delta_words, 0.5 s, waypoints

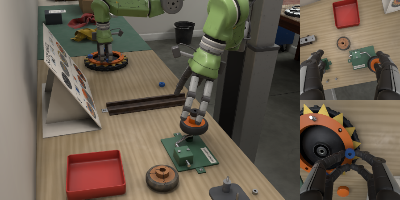R -204 565 1427, 0 100 1, 31 1 -95, 20, tips 19 -18 147, 18 18 147, -18 8 143, -18 -8 143. L 102 407 725, -31 95 -9, -3 8 100, 126, tips 18 74 147, 18 -74 147, -18 -74 147, -18 74 147. Base. Camera 1438, 1 48 88, 100 -1 0

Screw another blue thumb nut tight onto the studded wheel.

R away 3 cw 10 open 8t500497500i500504500m500510502r500490502 L right 0 B500500500
